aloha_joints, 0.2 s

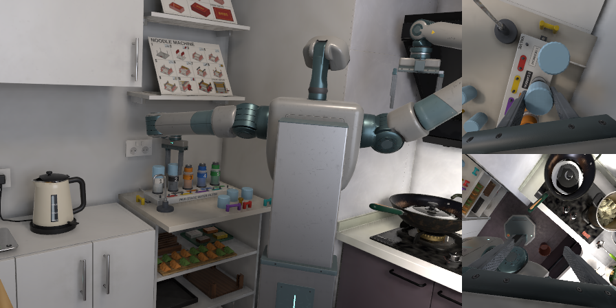R joints 32 130 25 133 -22 101 -126, 176 -328 569, 0 0 -100, -13 -99 0, 128. L joints 59 73 -61 72 -98 87 165, 547 689 131, 0 0 -100, 21 98 0, 59. Torso joints 824. Base. Camera -1409 -33 651, 96 21 -19, 23 -97 6
[1.030, 1.271, -1.057, 1.264, -1.716, 1.513, 2.884, 0.46, 0.561, 2.268, 0.432, 2.321, -0.381, 1.756, -2.190, 1.00, 0.824, 0.000, 0.000, 0.000]

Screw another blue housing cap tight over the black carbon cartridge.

[1.034, 1.274, -1.064, 1.274, -1.712, 1.513, 2.325, 0.44, 0.563, 2.266, 0.431, 2.321, -0.382, 1.758, -2.190, 1.00, 0.824, 0.000, 0.000, 0.000]
